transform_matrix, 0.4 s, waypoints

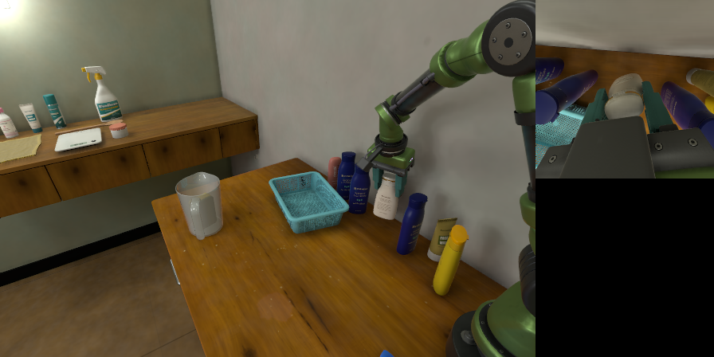R 307 -241 131, -2 -26 -97, -100 8 0, 46. Camera 105 430 532, 60 -63 -49, -74 -67 -5
matrix: -0.077 -0.997 -0.020 0.307 -0.963 0.079 -0.259 -0.241 0.260 -0.001 -0.966 0.131; gripper: 0.046

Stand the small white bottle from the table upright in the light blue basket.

matrix: -0.076 -0.997 -0.021 0.362 -0.962 0.079 -0.260 -0.197 0.260 0.001 -0.965 0.176; gripper: 0.043
